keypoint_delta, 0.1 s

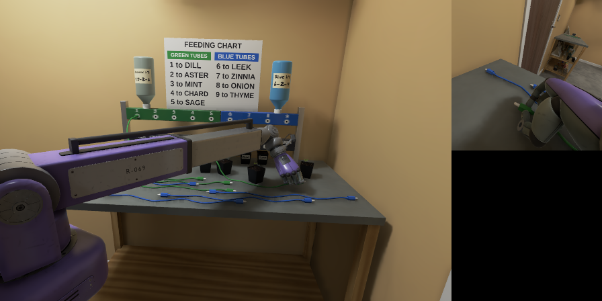R 298 379 848, 44 90 7, 13 1 -99, 0, tips 18 36 105, 19 57 103, 7 31 72, -7 29 68, -17 29 62. Base. Camera 402, 1 28 96, 100 -3 0

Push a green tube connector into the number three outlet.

R476458506496500513500501504t502519485i504483487m500500501r500500498l501501502 B500500500
